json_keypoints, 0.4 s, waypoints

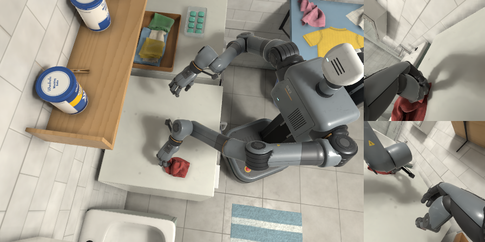R 510 -295 1005, 18 3 -98, 96 20 18, 40, tips 17 19 123, 26 75 124, 6 75 124, -15 75 121. L 692 -33 869, 8 23 -97, -88 -45 -17, 0, tips 17 -46 121, 24 -54 123, 6 -58 124, -13 -52 121. Base. Camera 692 213 2095, -11 -31 -94, -94 34 0
{"right": {"points": [488.4, -298.3, 1123.1, 481.5, -300.7, 999.7, 538.8, -288.6, 1010.6], "thumb": [16.9, 18.9, 123.4], "index": [26.1, 74.8, 124.4], "middle": [5.6, 75.1, 124.5], "ring": [-15.1, 75.1, 121.0]}, "left": {"points": [682.8, -60.5, 985.2, 683.4, -37.9, 866.9, 701.0, -28.9, 870.4], "thumb": [16.7, -46.3, 120.5], "index": [24.1, -53.5, 123.4], "middle": [5.6, -57.6, 124.0], "ring": [-13.0, -52.1, 121.1]}, "base": [0.0, 0.0, 0.000]}

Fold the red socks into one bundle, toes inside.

{"right": {"points": [489.3, -298.3, 1122.7, 482.2, -300.7, 999.3, 539.6, -288.6, 1010.2], "thumb": [17.0, 18.0, 123.5], "index": [26.2, 74.8, 124.4], "middle": [5.6, 74.8, 124.4], "ring": [-15.2, 75.1, 120.9]}, "left": {"points": [683.3, -53.2, 1006.9, 683.5, -35.8, 887.7, 701.6, -27.9, 890.6], "thumb": [20.8, -66.4, 110.3], "index": [23.1, -40.8, 118.0], "middle": [5.6, -48.9, 120.7], "ring": [-13.1, -52.4, 120.9]}, "base": [0.0, 0.0, -0.001]}
